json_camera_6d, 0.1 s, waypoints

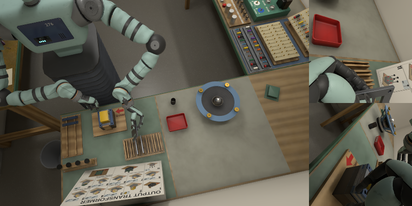R -345 32 1098, 8 67 73, 100 -5 -6, 12, tips 12 22 105, 12 57 106, 6 36 62. L -94 129 991, -10 99 -7, -88 -12 -46, 1, tips 12 -31 104, 17 -44 105, 4 -45 106. Base. Camera 1097, -7 -37 -93
{"right": {"position": [-0.345, 0.032, 1.098], "rotation": [0.003, -0.737, 0.676, 0.997, -0.053, -0.062], "gripper": 0.012, "thumb": [0.012, 0.022, 0.105], "index": [0.012, 0.057, 0.106], "middle": [0.006, 0.036, 0.062]}, "left": {"position": [-0.094, 0.129, 0.991], "rotation": [0.470, -0.017, -0.883, -0.877, -0.119, -0.465], "gripper": 0.001, "thumb": [0.012, -0.031, 0.104], "index": [0.017, -0.044, 0.105], "middle": [0.004, -0.045, 0.106]}, "base": [0.000, 0.000, 0.000]}

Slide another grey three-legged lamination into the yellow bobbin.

{"right": {"position": [-0.352, 0.027, 1.100], "rotation": [0.087, -0.733, 0.675, 0.995, 0.029, -0.096], "gripper": 0.012, "thumb": [0.012, 0.022, 0.105], "index": [0.013, 0.057, 0.105], "middle": [0.006, 0.036, 0.063]}, "left": {"position": [-0.102, 0.120, 0.995], "rotation": [0.529, -0.023, -0.848, -0.837, -0.175, -0.518], "gripper": 0.000, "thumb": [0.014, -0.043, 0.100], "index": [0.017, -0.036, 0.102], "middle": [0.004, -0.039, 0.102]}, "base": [0.000, 0.000, 0.000]}
